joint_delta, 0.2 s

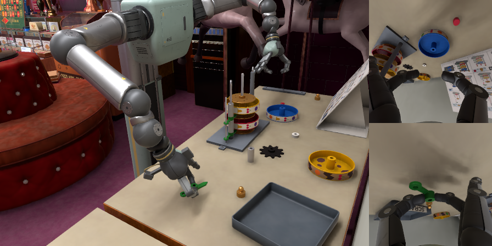R joints 95 77 -121 82 -41 24 -29, 539 -503 840, 32 37 -87, -66 75 7, 15, tips 0 -18 129, 23 86 142, 0 14 131, -23 85 142. L joints 113 69 -117 123 -51 2 12, 515 230 981, 32 -39 -86, 68 73 -8, 42, tips 0 31 129, 23 -102 129, 0 -29 130, -23 -99 132. Torso joints 729. Base. Camera 942 -1075 1385, -54 73 -43, 82 57 -6

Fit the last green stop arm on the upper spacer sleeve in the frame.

R538526526582444460518486t500512494i500501500m500481488r500498501 Lt500500500i500500500m500499500r500496496 B500500500
